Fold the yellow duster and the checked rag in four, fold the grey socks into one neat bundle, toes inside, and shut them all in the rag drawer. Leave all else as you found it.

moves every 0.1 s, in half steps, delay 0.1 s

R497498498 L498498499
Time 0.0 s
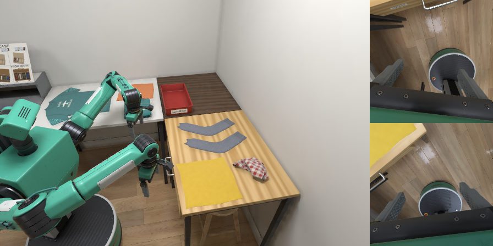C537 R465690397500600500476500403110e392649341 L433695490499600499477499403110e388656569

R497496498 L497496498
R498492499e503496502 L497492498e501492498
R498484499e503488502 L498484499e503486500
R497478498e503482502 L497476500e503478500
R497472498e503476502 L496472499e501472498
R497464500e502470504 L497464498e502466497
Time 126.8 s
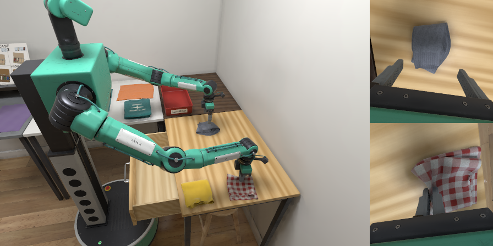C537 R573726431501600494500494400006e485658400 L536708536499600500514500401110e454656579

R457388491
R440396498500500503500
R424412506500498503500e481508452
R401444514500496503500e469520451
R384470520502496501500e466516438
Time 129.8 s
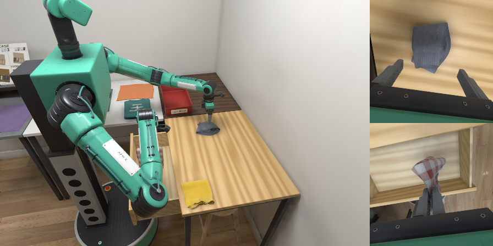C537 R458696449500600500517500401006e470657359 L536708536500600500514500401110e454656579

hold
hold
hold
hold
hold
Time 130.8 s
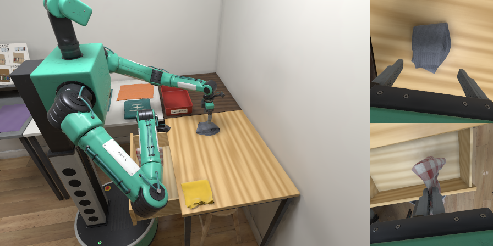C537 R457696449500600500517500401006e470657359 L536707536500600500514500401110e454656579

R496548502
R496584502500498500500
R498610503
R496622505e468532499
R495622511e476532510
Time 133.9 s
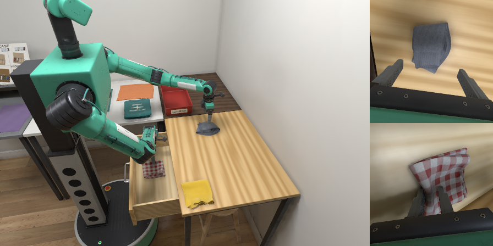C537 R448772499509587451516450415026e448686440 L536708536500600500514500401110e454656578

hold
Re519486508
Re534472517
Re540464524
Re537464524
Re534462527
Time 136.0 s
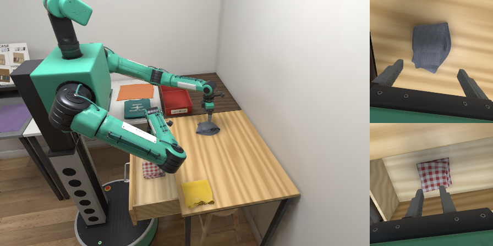C537 R462721488500600501519500402032e486655395 L536708536500600500514500401110e454656579

R577488398e500452391
R576488399500500500503e492454395
R577488400e487454399
R577488400500500500503e481454407
R578486399
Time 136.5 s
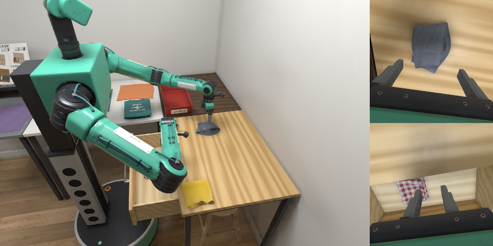C537 R484718460500600501518501402041e484642366 L536708536500600500514500401110e454656579

R577486400500502500503
R577488400
R574492405498500499503
R565498414e479470458
R550512435
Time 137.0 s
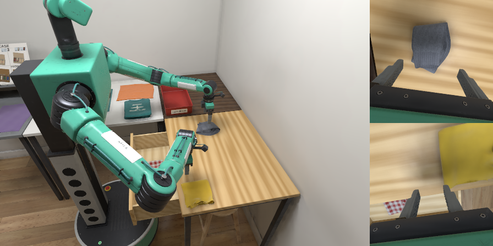C537 R504716436500600501518501402047e477634350 L536707536500600500514500401110e454656579

R529532464
R509540487
R501532496
R497520500500502500500
hold
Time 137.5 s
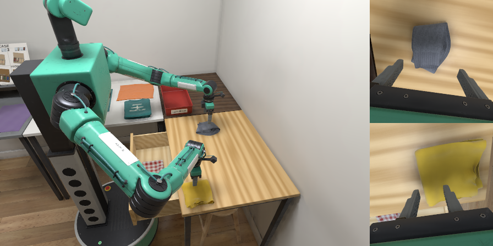C537 R511723426500600500518500402047e474634347 L536708536500600500514500401110e454656579

R499498502500500500500
hold
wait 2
R496498502
R496498505
hold
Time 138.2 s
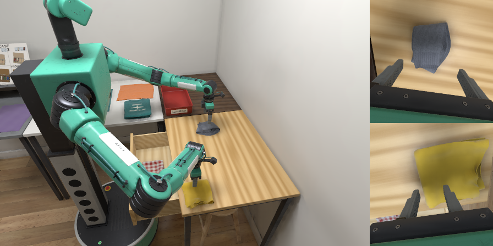C537 R511724426500600500517500401047e474635347 L536707536500600500514500401110e454656579

hold
R497496500
hold
R499500502
R505512504496500499500
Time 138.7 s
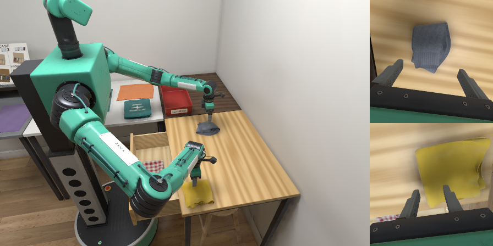C537 R511724427500600500517500401047e474635347 L536707536500600500514500401110e454655579

R510522507494500498500
R511532508494500498500
R509534509494498498500
R505530506
R503520502498500499500 L497498500
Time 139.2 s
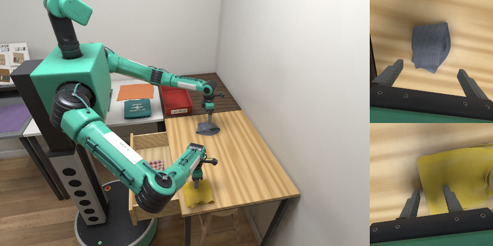C537 R514732429501600495518495402047e477639354 L536708536500600500514500401110e454655579

R501512496
R500508490500500500488
R501506486
R500506483497500500481
R499506484
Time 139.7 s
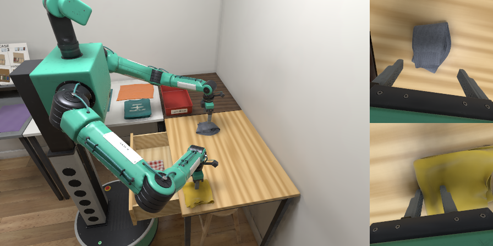C537 R515733427501600494518494402024e477639353 L536708536500600500514500401110e454655579

R498504486500500500490
R499504484500500500490
R499504487502500501492
R498504489502500501493
hold
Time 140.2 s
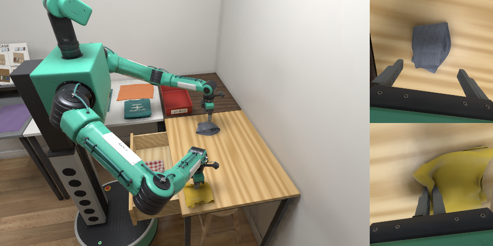C537 R515733424501600495518495402008e476639351 L536708536500600500514500401110e454656579

hold
R497504498
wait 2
R497486493
R499464487
R501430481
R498402479500500500495
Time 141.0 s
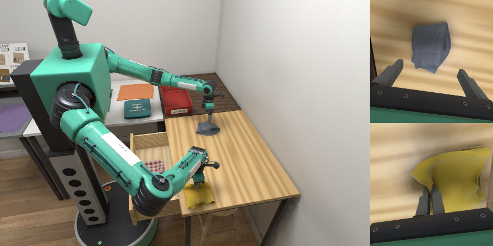C537 R515730422501600495518495402006e475637349 L536708536500600500514500401110e454656579

R488386479
R478382482e487444463
R459396488
R437416491
R409450493502502501500
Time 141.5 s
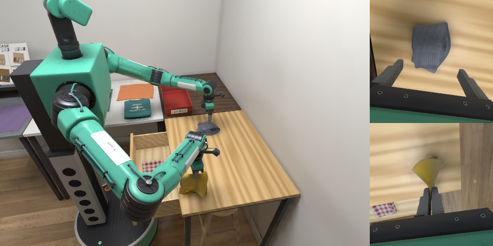C537 R511702417502600495518495402004e470624338 L536708536500600500514500401110e454656579

R386480494
R372498496503500502500e460496466
R369504497503500502500
R375510498503500502500
R388522498503500502500
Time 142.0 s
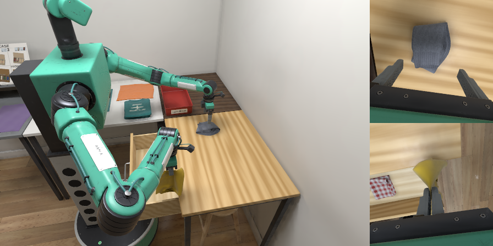C537 R478696415501600498517498402004e457622327 L536707536500600500514500401110e454656579

R421554500
R457588501
R480614503e509548519
R494622505e514552528
R495618514e517558535
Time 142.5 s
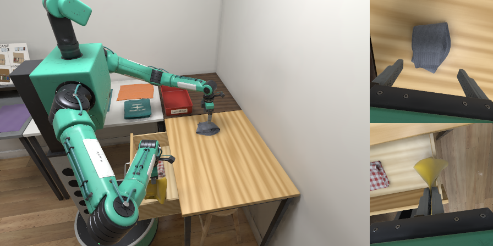C537 R464714415500600499517499402004e455630328 L536708536500600500514500401110e454656578

R493610527e522566545
R489598546498500499500e529572558
R487588562496500499500e535578575
R486578574490500497500e535582592
R485570578484500495500e534582606
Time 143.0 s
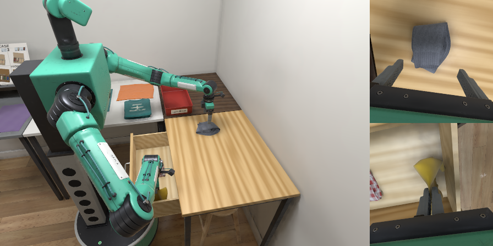C537 R462744425500600497517497402004e462649342 L536707536500600500514500401110e454656579

R484566580477500494500e531582621
R485566578472500494500e524578634
R486560574467500494500e514572644
R488552568463498493500e503562646
R487546562463498493500e494554641
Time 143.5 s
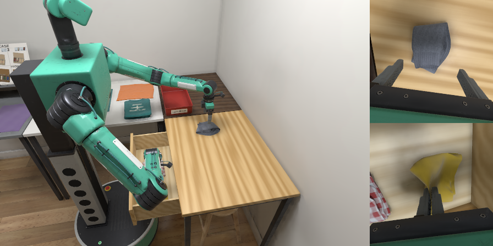C537 R458765448504596471517471406004e468674384 L536708536500600500514500401110e454656579

R489538556466500493510e486542628
R491524540476500495508
R494512525488500496522
hold
R497502500
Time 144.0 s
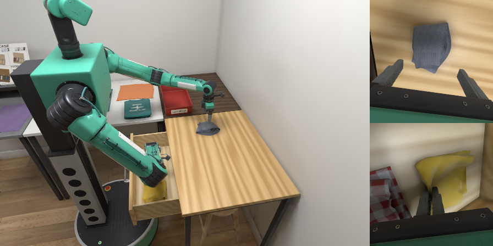C537 R456772459508587451515450415014e465681405 L536708536500600500514500401110e454656579

R500500497500500500500
hold
hold
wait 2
R500500497
hold
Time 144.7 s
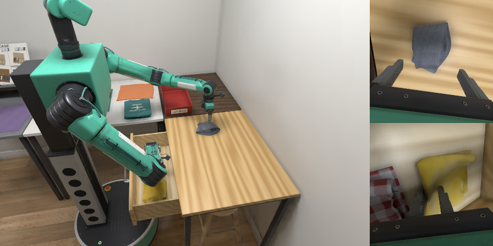C537 R456772459508586450515450415026e465681405 L536708536500600500514500401110e454656579

hold
hold
R496490509
R495476521
R495440524
R497404518504500501500e531472488
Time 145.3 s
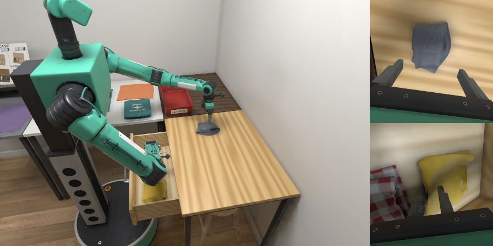C537 R455769462508586450515450415026e466680406 L536708536500600500514500401110e454656579

R501382508520500502500e543456447
R504372501537500507500e541448409
R508370496550500509500e531442382
R507374493556498511500e518440372 L497498498
R496398485546486511500e506446386 L497508498
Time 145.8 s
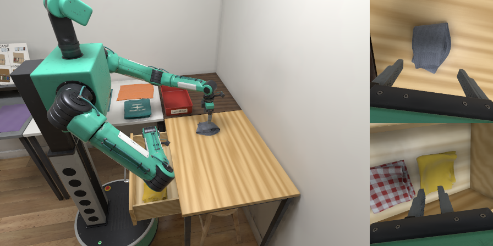C537 R456740464505596474517473405026e474670389 L536708536500600500514500401110e454656579

R479430475533470509500e499454410 L496518499500502500500
R460466466518452506500e499462437 L494530501500504500500
R448494455505438504500e501470458 L493538503500506500500
R444504452500432503500e502476470 L494540501500506500500
R444506452499432502500e502480474 L494540501501506498500
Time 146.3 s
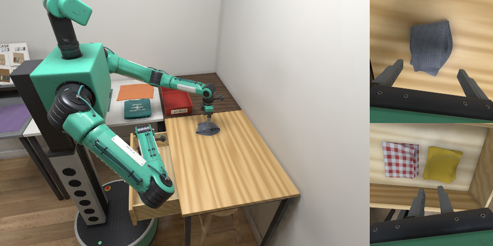C537 R448724455500600500555500417026e475657366 L535715536499600500510500401110e452658577

R448504455500438500500e502480480 L493542500
R454504462500446500503e503480482 L493546500500504500500
R472502474499466502500 L496550499
R488500489499486502500 L498550499
L497542500
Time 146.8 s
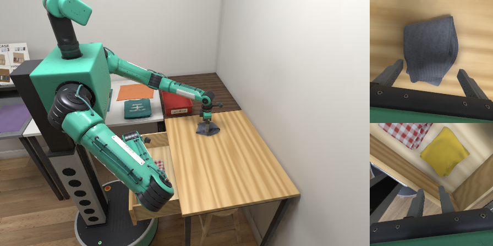C537 R438725445500600500586500450029e475654362 L534727536499600500507500400110e451661575

L499530502
L499514502
L498502499498500499460
L498498499498500499490
L497498500500500500490
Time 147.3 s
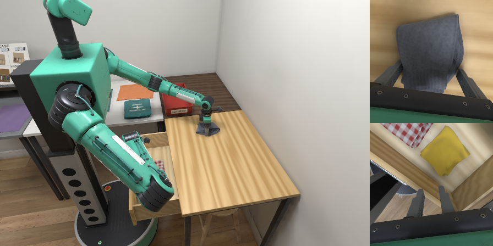C537 R437726445500600500587500451029e475653362 L534734536500600500507500400085e450664573

L497498500501500498490
L498498499501500498490
L497498500500500500490
L497498500500500500490
L497498500500500500490
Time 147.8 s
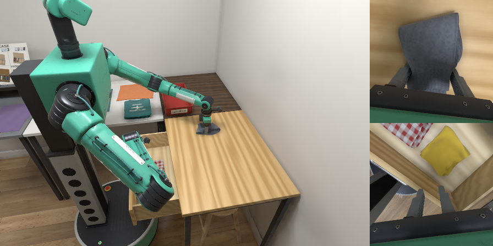C537 R437726445500600500587500451029e475653362 L534734536500600500507500400059e450664573

L498498499500500500490
L498498499500500500490
L498498499500500500490
L497498500500500500490
L497498500500500500490
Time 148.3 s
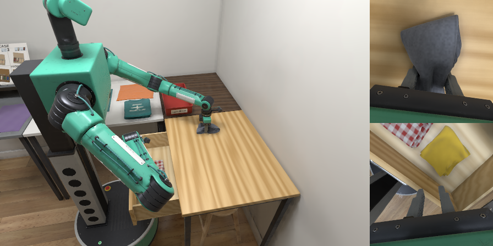C537 R437726445500600500587500451029e475653362 L534734536500600500507500400046e450664573

L497498500500500500490
L498498499500500500490
L498498499500500500490
L497498500500500500490
L497498500500500500490
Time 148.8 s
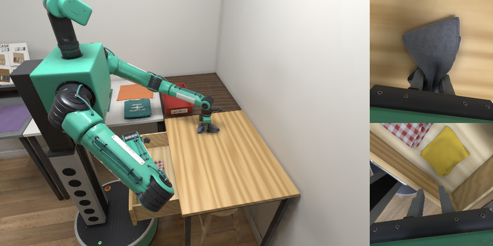C537 R437726445500600500587500451029e475653362 L534734536500600500507500400020e450664573

L499498502500500500490
L499498502500500500491
L497498500500500500492
L497500500500500500492
L498500499500500500492
L498498499
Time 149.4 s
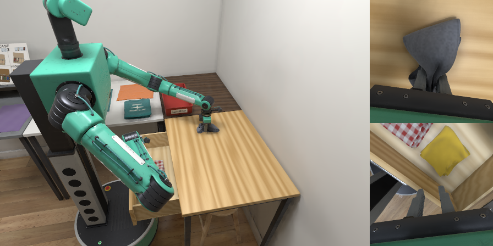C537 R437726445500600500587500451029e475653362 L534734536500600500507500400016e450664573

hold
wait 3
R498500503
hold
R497498500
hold
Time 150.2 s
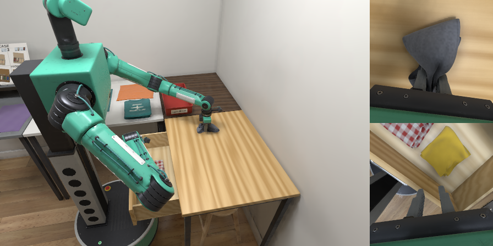C537 R437726445500600500587500451029e475654363 L534734536500600500507500400016e450664573

hold
L491482499
L484464498e496490522
L474438498
L467422498
L471430496
